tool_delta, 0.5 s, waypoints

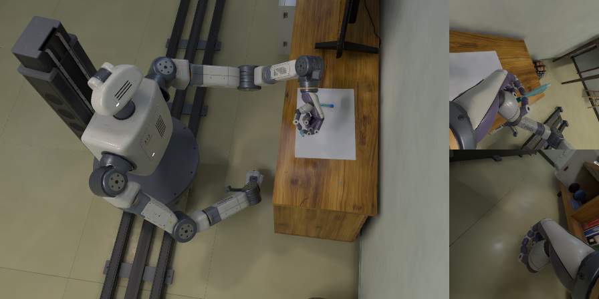R -97 1837 743, -6 99 8, 15 -7 99, 0, tips 18 38 106, 19 52 108, 6 44 64, -10 42 58, -22 41 52. L 101 1291 699, -63 35 -70, -76 -46 46, 0, tips 17 -35 106, 19 -55 108, 6 -45 62, -10 -43 56, -22 -42 51. Base. Camera 1856, -10 89 45, 99 12 0

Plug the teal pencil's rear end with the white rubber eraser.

R502502476t500502498i501497498m500500500r500500500l501499500 L499500500500500500501t500494497i501505497r500500499l501501501 B500500500
